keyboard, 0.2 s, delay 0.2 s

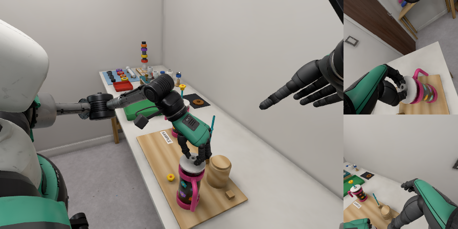R 229 162 339, -33 82 47, 82 0 58, 96, tips 15 -12 123, 21 106 124, 4 106 125, -13 107 122, -28 104 102. L 78 387 392, 12 98 13, -83 2 56, 13, tips 14 -31 124, 24 -60 125, 6 -57 125, -10 -43 56, -22 -42 51. Camera 593, 2 53 85, 100 -4 0

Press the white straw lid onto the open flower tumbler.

L> f4 w1 x13 thumb 0 -1 -1
